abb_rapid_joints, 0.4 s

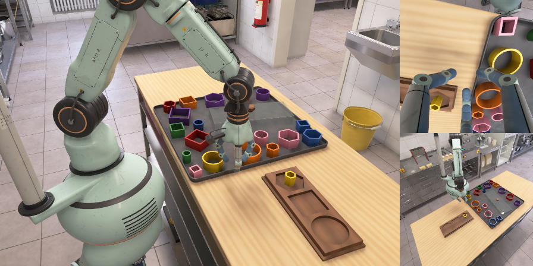R joints 143 29 115 8 42 -104, -374 -275 83, 0 -1 -100, 70 -71 1, 44, tips 0 -30 146, 26 15 146, -26 15 146. Torso joints 272. Base. Camera -838 340 705, 58 -59 -56, -72 -70 -1
MoveAbsJ [142.8,29.4,115.0,8.3,41.8,-103.9], vmax, fine, tool0;
g_MoveTo 43.6;
Set_thumb [0.0,-29.9,146.2];
Set_index [25.9,14.9,146.4];
Set_middle [-25.6,14.8,146.3];
Set_torso [271.8];
Set_base [0.0,0.0,0.0];

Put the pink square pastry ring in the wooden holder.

MoveAbsJ [142.1,20.1,133.9,9.3,33.1,-93.2], vmax, fine, tool0;
g_MoveTo 43.3;
Set_thumb [0.0,-30.0,146.2];
Set_index [26.1,14.9,146.3];
Set_middle [-25.7,15.0,146.3];
Set_base [0.0,0.1,0.0];
